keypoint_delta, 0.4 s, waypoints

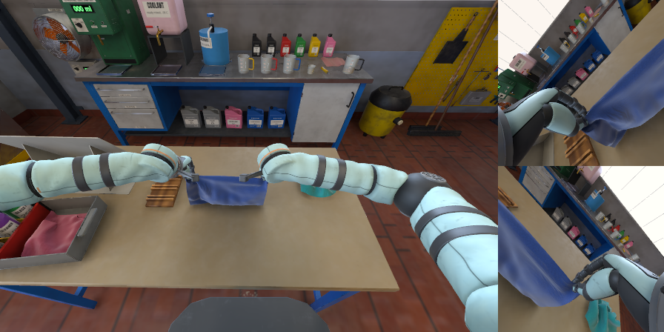R 50 476 399, 0 100 3, 0 -3 100, 0, tips 13 39 103, 19 46 105, 2 41 103. L -194 475 400, 0 100 4, 0 4 -100, 0, tips 12 -40 102, 19 -46 104, 4 -48 105. Base. Head 0 45. Camera 1504, 0 72 69, 100 0 0

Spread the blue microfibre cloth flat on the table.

R500569423499501520499497520t505531480i497476487m503491494 L500570422501501521501497520t506473482i497520489m500512494 B500500500
